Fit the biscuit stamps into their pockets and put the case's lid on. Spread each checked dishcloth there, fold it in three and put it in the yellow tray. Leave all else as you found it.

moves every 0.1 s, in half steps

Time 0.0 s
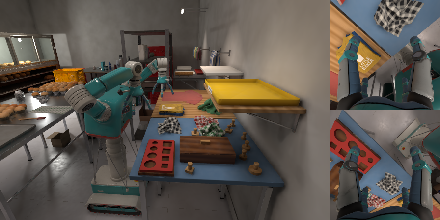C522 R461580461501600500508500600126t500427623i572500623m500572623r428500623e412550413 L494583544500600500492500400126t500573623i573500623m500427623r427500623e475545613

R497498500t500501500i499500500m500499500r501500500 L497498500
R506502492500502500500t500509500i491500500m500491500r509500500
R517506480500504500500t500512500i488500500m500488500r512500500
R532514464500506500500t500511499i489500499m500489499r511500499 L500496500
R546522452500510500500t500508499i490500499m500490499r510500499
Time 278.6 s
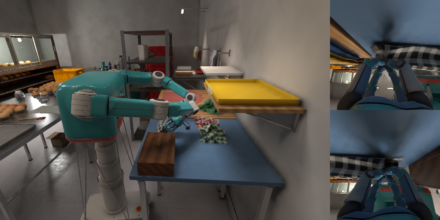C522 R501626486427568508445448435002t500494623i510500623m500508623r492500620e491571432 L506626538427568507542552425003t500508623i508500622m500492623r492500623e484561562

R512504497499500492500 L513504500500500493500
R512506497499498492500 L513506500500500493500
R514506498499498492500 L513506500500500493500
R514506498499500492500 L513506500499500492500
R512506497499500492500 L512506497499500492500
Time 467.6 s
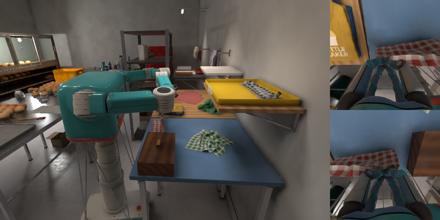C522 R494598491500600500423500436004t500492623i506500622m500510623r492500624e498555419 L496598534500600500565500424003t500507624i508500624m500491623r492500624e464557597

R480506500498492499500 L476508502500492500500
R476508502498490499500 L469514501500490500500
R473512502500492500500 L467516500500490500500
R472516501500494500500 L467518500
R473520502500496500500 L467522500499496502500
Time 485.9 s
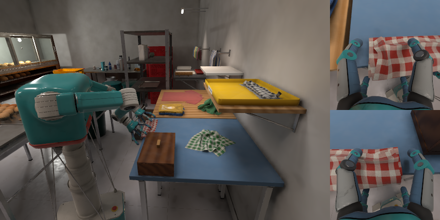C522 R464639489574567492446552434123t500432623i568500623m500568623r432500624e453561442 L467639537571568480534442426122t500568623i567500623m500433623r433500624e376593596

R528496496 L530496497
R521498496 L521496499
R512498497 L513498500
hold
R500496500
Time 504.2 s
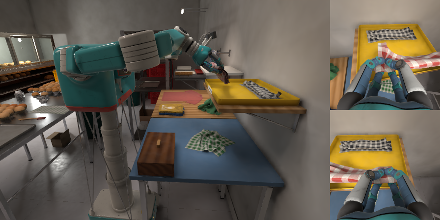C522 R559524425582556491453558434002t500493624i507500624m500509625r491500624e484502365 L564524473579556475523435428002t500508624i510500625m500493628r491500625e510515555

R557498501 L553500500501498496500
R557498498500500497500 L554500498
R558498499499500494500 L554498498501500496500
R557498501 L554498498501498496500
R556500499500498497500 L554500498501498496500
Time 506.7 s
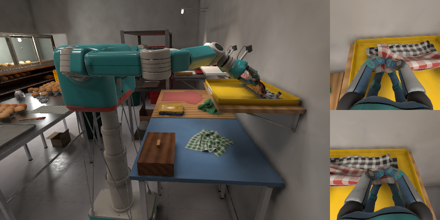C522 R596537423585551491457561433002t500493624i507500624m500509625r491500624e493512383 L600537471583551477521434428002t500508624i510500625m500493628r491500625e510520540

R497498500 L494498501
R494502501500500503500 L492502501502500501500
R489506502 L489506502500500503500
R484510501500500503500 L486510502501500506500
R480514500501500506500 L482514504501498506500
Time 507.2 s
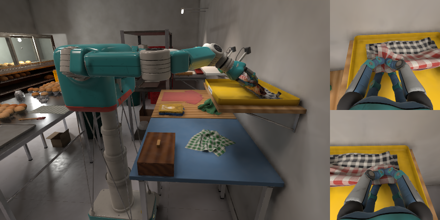C522 R594539424584553492455560433002t500493624i507500624m500509625r491500624e493513382 L597539472581554477523435427002t500508624i510500625m500493628r491500625e510520541

R480514500502500507500 L480514503501498506500
R482514501501500506500 L480514503501500506500
R482514501501500506500 L479514501501500506500
R479514501500500507500 L479512501501500506500
R478512503500500507500 L479512501502500507500
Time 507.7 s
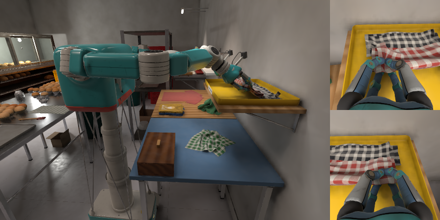C522 R589544424581559492452557434002t500493624i507500624m500509625r491500624e492514380 L592544472578559478527437427002t500508624i510500625m500493628r491500625e510522543

R478510503501500506500 L479510501502500507500
R476510502501500506500 L478510503501500506500
R479508501501500506500 L478508503501500506500
R484506501501502506500 L483506502
R489504502 L487504500500500503500
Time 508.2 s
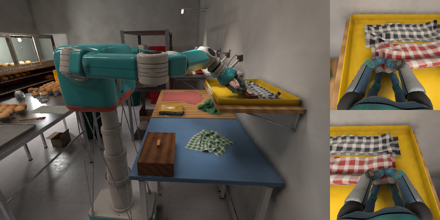C522 R584547424577563492449555434002t500493624i507500624m500509625r491500624e491515378 L587547473575562479530439426002t500508624i510500625m500493628r491500625e510524546

hold
hold
R497496500
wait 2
R497494500t500529477i462500463m500460461r536500465 L497494500t500471476i460500462m500547456r538500462
R497492498500498503500t500512489i480500483m500478481r519500483e500490497 L499492502502500501500t500487489i478500482m500528478r521500482e498500499
R497492498t500491498i507500497m500505496r494500497e500488497 L500492503500498503500t500508498i504500496m500502492r495500496e500496497
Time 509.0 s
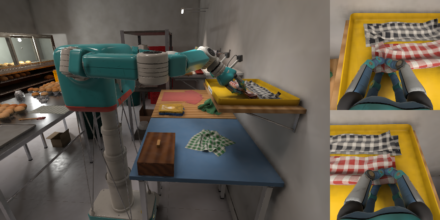C522 R583547424577564492448555434003t500493624i508500624m500509625r491500623e491514377 L587547473574563479530440426003t500509624i510500625m500493628r491500624e510524545

R497494498t500483499i517500499m500516498r484500499 L499494502t500516499i514500498m500483495r485500498
R497494498500500503500t500481501i519500500m500517499r483500501 L498494503t500518501i516500500m500480495r483500500
R498492496t500488501i515500501m500514501r487500502 L499494504t500512501i515500501m500480497
R496494495t500496501i506500501m500506501r495500501 L499494504500500503500t500503500i506500501m500491500r494500501
R496496495t500501501i501500501m500501501 L498494506t500499500i501500500m500498501r499500500
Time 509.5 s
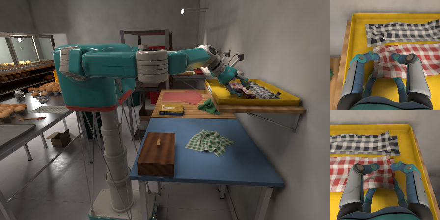C522 R583546423576565493448554434039t500474623i526500623m500526623r474500623e491513377 L587546474573565480532440426040t500526623i527500623m500474621r474500623e510523546

R496496495t500501500r501500500 Li498500500m500501502r501500500
R498496496500500503500i499500500m500499500 L498496506m500502501
R498496496i499500500 L498496506
R498494496 L498496506500500503500
hold
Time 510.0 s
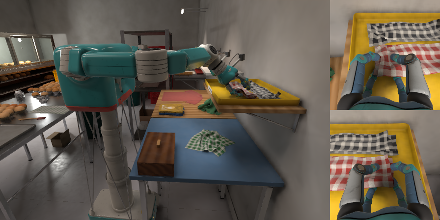C522 R583546422575566493447553434037t500475623i525500623m500525623r475500623e490513376 L587546475573566480533441426037t500525623i525500623m500475623r475500623e510522546

L499496502500500500500
R497498500
hold
hold
hold
R495496496 L496496505
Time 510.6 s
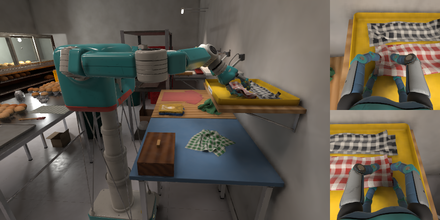C522 R583546422575566493447553434037t500475623i525500623m500525623r475500623e490513376 L587546475572566480533441426036t500525623i525500623m500475623r475500623e510522547

R492496491 L493496510
R486496485500500503500 L491496516
R483496482 L488494519500500503500
R483494482 L486492519
R482490484 L484488518
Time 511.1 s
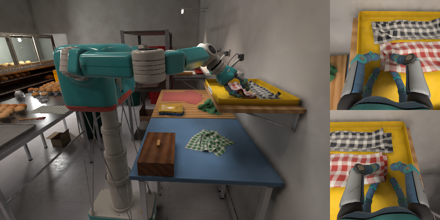C522 R580546418574567493446553434037t500475623i525500623m500525623r475500623e488512371 L585545479572567480534442426036t500525623i525500623m500475623r475500623e510522551

R481486486 L484486515
R480486487 L482484514
R480484490 L482484511
R482480491 L486482509
R485476496 L486478505
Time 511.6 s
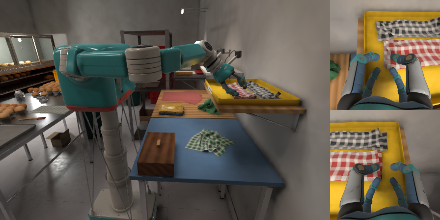C522 R575542415574567493446553434037t500475623i525500623m500525623r475500623e486510366 L581542483572567480534442426036t500525623i525500623m500475623r475500623e509521556

R487476500 L488474503
R488474503 L488476503
R488474503 L486476502
R488474503 L487476500
R487476500 L487476500
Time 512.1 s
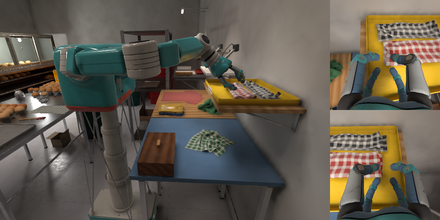C522 R573536415574567493446553434037t500475623i525500623m500525623r475500623e485507365 L578536484572567480534442426036t500525623i525500623m500475623r475500623e509518557

R490480500 L490480500
R492484501 L494484501
L496490502
hold
L497498500
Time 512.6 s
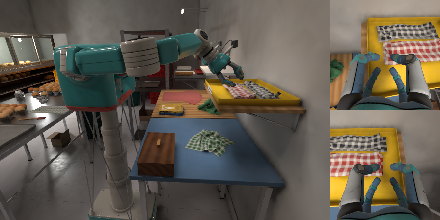C522 R571533415574567493446553434037t500475623i525500623m500525623r475500623e484506365 L577533484572567480534442426036t500525623i525500623m500475623r475500623e509517558

hold
hold
hold
hold
L498498499
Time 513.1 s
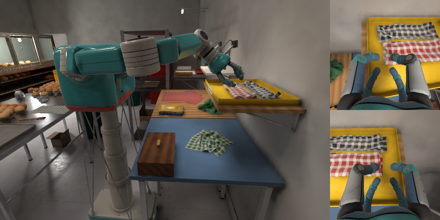C522 R571533415574567493446553434037t500475623i525500623m500525623r475500623e484506365 L577533484572567480534442426036t500525623i525500623m500475623r475500623e509517558

hold
L497498500
hold
hold
B498500505
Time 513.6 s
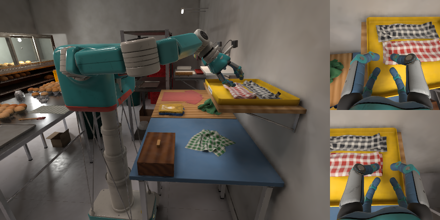C522 R571533415574567493446553434037t500475623i525500623m500525623r475500623e484506365 L577534484572567480534442426036t500525623i525500623m500475623r475500623e509517558

B492500519
R496494502 B486500537
L491492506 B481501549
R495494504 B480502553
B483504551
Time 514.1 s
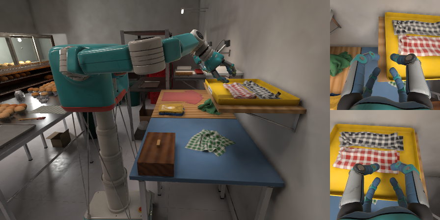C522 R569533433575567502454553428037t500475623i525500623m500525623r475500623e489506372 L566533501574567488542441431036t500525623i525500623m500475623r475500623e491517567

B488506541
hold
hold
R498498496 L501498496
hold
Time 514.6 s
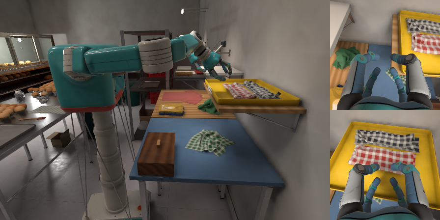C522 R570534444574567507459553425037t500475623i525500623m500525623r475500623e493506378 L562534512574567493547442434036t500525623i525500623m500475623r475500623e481517572

R494494498
hold
hold
hold
L496496499
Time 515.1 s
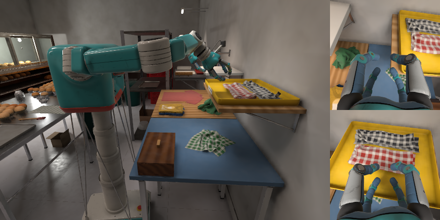C522 R569534443574567507459553425037t500475623i525500623m500525623r475500623e493506378 L562534512574567494547442434036t500525623i525500623m500475623r475500623e481517572

hold
R492496501t500494500i506500500m500506500r494500500 L494498501t500506500i506500500m500494500r494500500 B500500500
R479498504502502504500i507500500r493500500 L488498503499502502500t500507500i507500500m500493500r493500500
R458500509507502508500t500495500 L474498505496504505500
R436498512510504513500m500503500 L460498507494506508500
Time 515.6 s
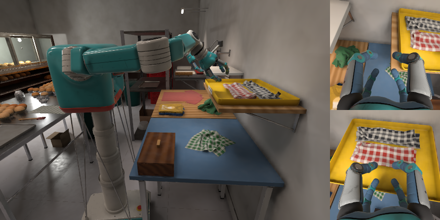C522 R564534445572569508457553427048t500469623i531500623m500530623r470500623e492506377 L559534512573568492547442434048t500531623i530500623m500470623r470500623e480517574

R425500513512504517500 L452500507494506508500
R419502514514506515500 L450500507493506510500
R419504514512506517500 L450504507494506511500
R422510516511504518500 L452510507494508511500
R432518516513502520500 L458518506494508511500
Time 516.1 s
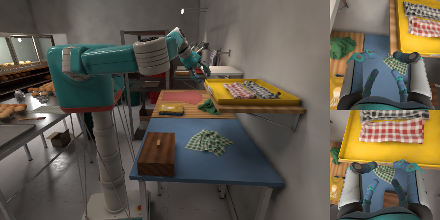C522 R543536449561578514446554436050t500468623i532500623m500532623r468500623e491506373 L546536514566573483548442434050t500532623i532500623m500468623r468500623e476519582

R445530516512502524500 L463528502494508511500
R456538515509500527500 L468536499496508509500
R464544515509498527500 L472544497496508509500
R466546515511498528500 L474548498496508509500
R466546515511498528500 L472548497496510509500
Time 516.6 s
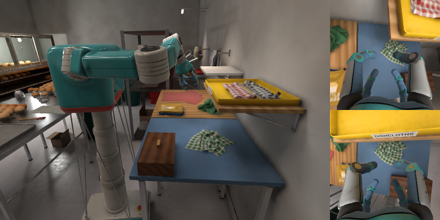C522 R531547453541589523434546441050t500468623i532500623m500532623r468500623e491513373 L538547514557578475548443433050t500532623i532500623m500468623r468500623e472526587

R466546515509498527500 L474546498496510509500
R472536511507498520500 L480534497497506508500
R480522507505498514500 L485522496498504506500
R490508503 L491510498
R496502502500500503500
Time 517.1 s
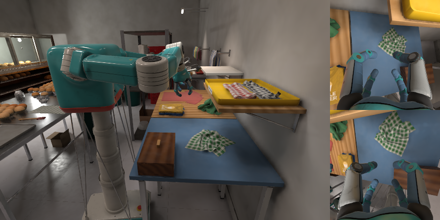C522 R525556456525593528427537442050t500468623i532500623m500532623r468500623e491519373 L533556513551581470548445432050t500532623i532500623m500468623r468500623e469531589

R497498500
hold
hold
hold
R498498499 L498496499
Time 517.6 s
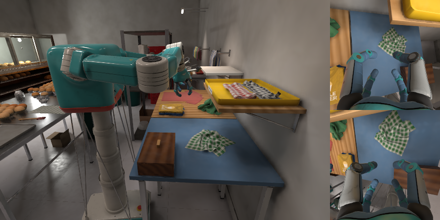C522 R525556456524593528427537442050t500468623i532500623m500532623r468500623e491519373 L533556513551581470548445432050t500532623i532500623m500468623r468500623e469531589

R500498497
L498496499
hold
hold
hold
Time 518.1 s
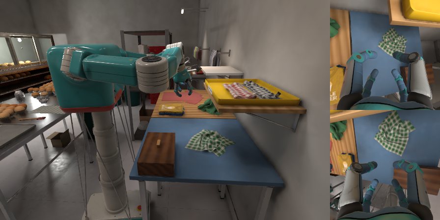C522 R525556456524593528427537442050t500468623i532500623m500532623r468500623e491519372 L533556513551581470548445432050t500532623i532500623m500468623r468500623e470531589

R497502500 L498502499
R497512500e500514500 L498512499e500516500
R497524500e502530501 L497524500e500532500
R498536499e502544501 L497536500e500544500
R500544500e502552501 L498544499e500548500
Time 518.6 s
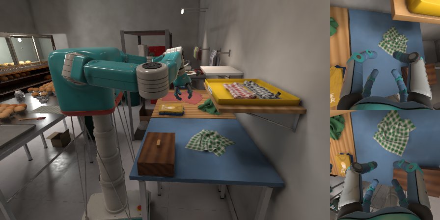C522 R525562456524593528427537442050t500468623i532500623m500532623r468500623e491525372 L533562513551581470548445432050t500532623i532500623m500468623r468500623e470537589

R497552500e500556500 L498552499e498552499
R497544500e500548500 L497544500e500546500
R499538502e502544501 L499538502e500542500
R498536499e502542501 L499536502e502540501
R498536499e502544501 L500536500e502542501
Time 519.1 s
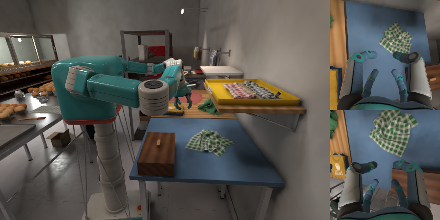C522 R525575456524593528427537442050t500468623i532500623m500532623r468500623e491538373 L533575513551581470548445432050t500532623i532500623m500468623r468500623e470549589

R498540499e502548501 L498540499e502546501
R497540500e502548501 L498540499e502546501
R497540500e502546501 L497540500e502546501
R497540500e502546501 L497540500e502546501
R498540499e503546500 L497540500e502546501
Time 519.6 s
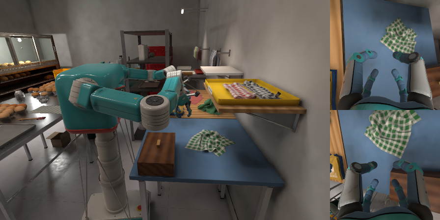C522 R525587456524593528427537442050t500468623i532500623m500532623r468500623e492551373 L533587513551581470548445432050t500532623i532500623m500468623r468500623e470562589

R498540499e503548500 L497540500e503546500
R498536499e504546501 L498536499e503544500
R497528500e504540501 L498528499e504538501
R499514502e503528502 L497516500e504526501
L497502500
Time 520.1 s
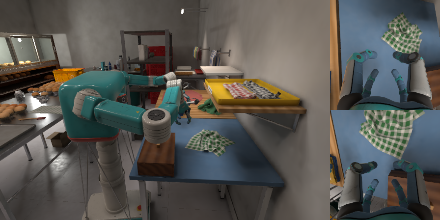C522 R525596456524593528427537442050t500468623i532500623m500532623r468500623e493562373 L533596513551581470548445432050t500532623i532500623m500468623r468500623e471573589

hold
hold
hold
R498500499 L500500500
R500502500 L501502498
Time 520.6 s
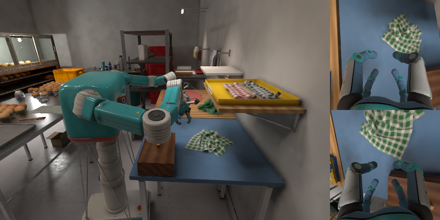C522 R525596456524593528427537442050t500468623i532500623m500532623r468500623e493562373 L533596513551581470548445432050t500532623i532500623m500468623r468500623e471572589

R507510500499500502500 L512510494
R516522502498500503500 L527520488
R528536503496498505500 L544534478
R535546504498498506500 L555544474
R535550504498500506500 L559546472
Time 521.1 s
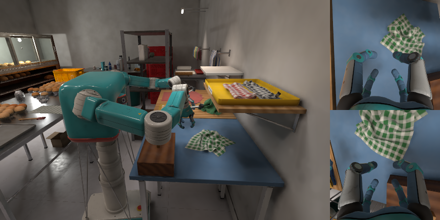C522 R531604456521594527426533441050t500468623i532500623m500532623r468500623e494566376 L543604509550581470548445432050t500532623i532500623m500468623r468500623e475576582

R528552503496500505500 L559548472
R519548502498500503500 L558546473
R510548500 L558546473
R503548500 L559544472
R499546502 L556544472
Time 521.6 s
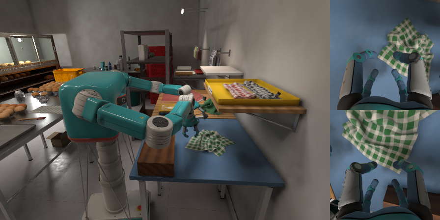C522 R536619457518595525425530441050t500468623i532500623m500532623r468500623e494572379 L560617501550581470548445432050t500532623i532500623m500468623r468500623e480580567

R499536502 L546534479
R498524499 L530522487
R498510499 L514510495
R497502500
hold
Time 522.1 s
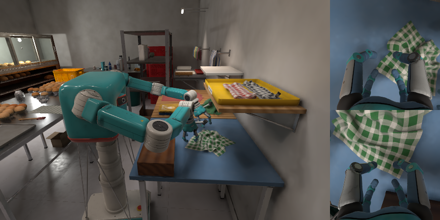C522 R536625457518595525425530441050t500468623i532500623m500532623r468500623e493576379 L567623498551581470548445432050t500532623i532500623m500468623r468500623e483580558

hold
L497498500500502500500
hold
hold
hold
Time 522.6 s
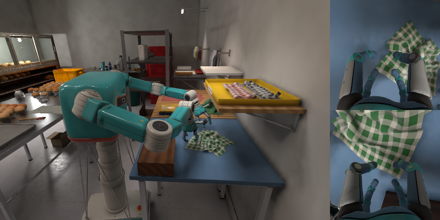C522 R536625457518595525425530441050t500468623i532500623m500532623r468500623e493576379 L567623498550581469547445431050t500532623i532500623m500468623r468500623e483580558

R499504502 L500504497
R500514500 L500510493500498500500
R500524500 L500520487
R500526500 L499524484
R500524500 L500522487
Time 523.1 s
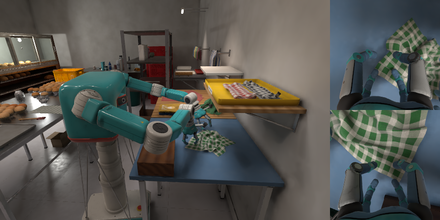C522 R536630457518595525425530441050t500468623i532500623m500532623r468500623e492578380 L568628495550581470548445432050t500532623i532500623m500468623r468500623e482582555

R501516498 L500514493
R498508499 L501506496
R498500499
hold
L497496500
